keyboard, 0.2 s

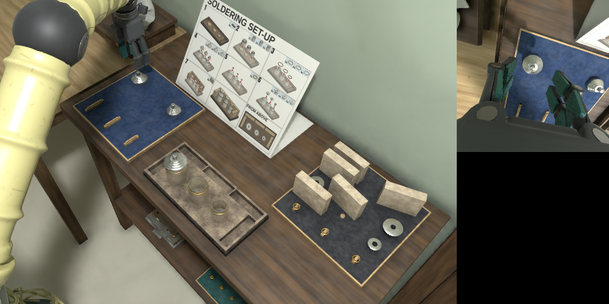R -283 868 1031, 0 100 -1, 69 0 -73, 63. Camera 977, 0 79 61, 100 0 0

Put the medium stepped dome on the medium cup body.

> f29 w1
